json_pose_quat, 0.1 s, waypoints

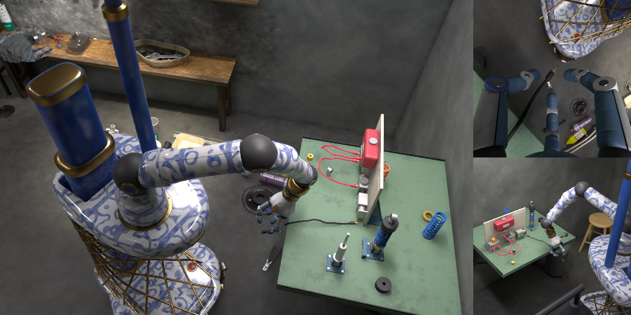R 326 283 660, -24 -39 -89, -78 62 -6, 40, tips 0 -28 147, 24 14 147, -24 14 147. Base. Camera 684 -380 1923, -38 51 -77, 80 60 0
{"arm": {"position": [0.326, 0.283, 0.660], "rotation": [0.195, 0.414, -0.880, 0.128], "gripper": 0.040, "thumb": [0.000, -0.028, 0.147], "index": [0.024, 0.014, 0.147], "middle": [-0.024, 0.014, 0.147]}, "base": [0.000, 0.000, 0.000]}

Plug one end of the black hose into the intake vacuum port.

{"arm": {"position": [0.326, 0.283, 0.642], "rotation": [0.206, 0.461, -0.854, 0.126], "index": [0.025, 0.014, 0.147], "middle": [-0.025, 0.013, 0.147]}}
